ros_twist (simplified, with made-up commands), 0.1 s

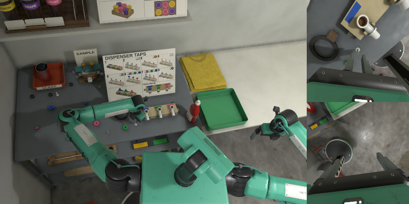R 308 -464 340, 0 0 -100, 0 -100 0, 110. L 518 180 64, 0 0 -100, -72 -69 0, 22. Base. Camera -196 209 1453, 52 -8 -85, 0 -100 10

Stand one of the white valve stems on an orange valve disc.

right_twist: {linear: {x: 0.000, y: 0.000, z: 0.000}, angular: {x: 0.00, y: 0.00, z: 0.00}}
right_gripper: {position: 0.110}
left_twist: {linear: {x: 0.003, y: 0.002, z: -0.049}, angular: {x: -0.04, y: 0.00, z: 0.00}}
left_gripper: {position: 0.022}
cmd_vel: {linear: {x: 0.000, y: 0.000}, angular: {z: 0.00}}
